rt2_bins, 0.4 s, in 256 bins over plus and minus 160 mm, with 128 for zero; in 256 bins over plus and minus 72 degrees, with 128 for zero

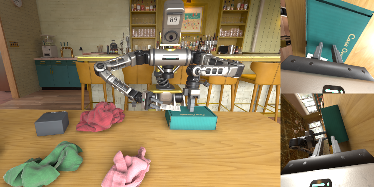R 365 -97 82, 59 80 -12, -7 -10 -99, 26. L 424 64 85, 2 0 -100, 100 -1 2, 30. Base. Camera 1204 -211 402, -96 0 -28, 0 100 0

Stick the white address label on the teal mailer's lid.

0 132 133 127 128 128 128 195 128 128 128 128 128 128 185 128 128 128
